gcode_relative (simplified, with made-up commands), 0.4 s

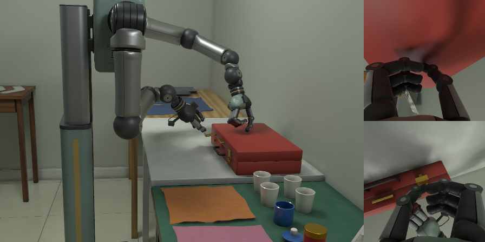R 410 33 873, 71 15 -68, 4 97 26, 0, tips 0 0 145, 23 11 108, 0 11 108, -23 11 108. L 578 -47 891, 18 -41 -89, 98 18 11, 0, tips 0 0 145, 23 -11 108, 0 -12 108, -23 -11 108. Base. Camera -29 -1598 1312, 20 95 -24, 98 -20 3

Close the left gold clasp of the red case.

T1 G91 G1 X-1.7 Y-0.4 Z-17.7
T2 G91 G1 X0.0 Y0.0 Z0.0 A0.0 B0.0 C0.0 S0.1
